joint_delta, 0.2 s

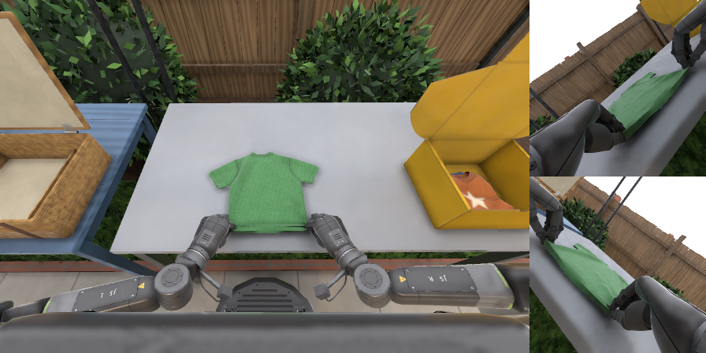R joints 34 59 -102 127 -53 -59 104, 302 -139 24, 47 20 -86, 80 33 51, 0, tips 14 46 124, 23 54 126, 3 53 126, -13 50 122, -28 51 109. L joints 7 52 -72 127 -50 -51 86, 301 105 24, 47 -19 -86, -80 32 -51, 0, tips 15 -43 125, 23 -54 127, 2 -51 126, -13 -49 122, -28 -51 109. Torso joints 331. Base. Head 0 54. Camera 69 0 631, 57 0 -82, 0 -100 0

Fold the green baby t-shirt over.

R525502503526600505441522t501479501i499516500m501514500r500517500l500518500 L527499494524605473431519t500514499i499485499m501486500r500482500l500480500 B500500500 E500499
